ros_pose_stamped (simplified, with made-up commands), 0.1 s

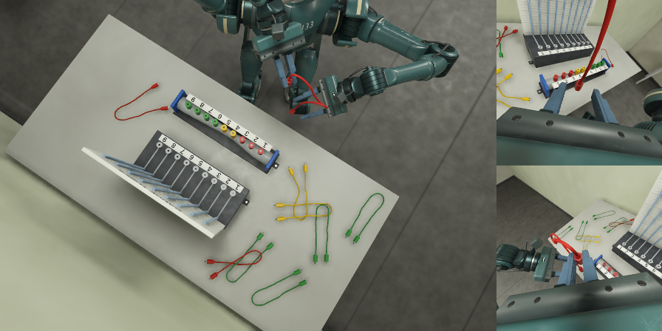R 418 2 464, 67 40 -62, 51 -86 -1, 13. L 423 67 291, 26 -79 -56, -90 -40 15, 48. Base. Camera 737 -56 1187, -13 -2 -99, -13 99 0
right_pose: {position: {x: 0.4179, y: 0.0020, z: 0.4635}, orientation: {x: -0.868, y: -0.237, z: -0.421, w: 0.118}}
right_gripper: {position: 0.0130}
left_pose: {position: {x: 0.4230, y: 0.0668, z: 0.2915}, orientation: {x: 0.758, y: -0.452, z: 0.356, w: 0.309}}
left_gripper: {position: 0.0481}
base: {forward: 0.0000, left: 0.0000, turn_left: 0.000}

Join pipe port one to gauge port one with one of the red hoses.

right_pose: {position: {x: 0.4175, y: 0.0019, z: 0.4637}, orientation: {x: -0.868, y: -0.237, z: -0.421, w: 0.118}}
right_gripper: {position: 0.0003}
left_pose: {position: {x: 0.4240, y: 0.0636, z: 0.2904}, orientation: {x: 0.754, y: -0.451, z: 0.355, w: 0.320}}
base: {forward: -0.0001, left: -0.0001, turn_left: 0.000}
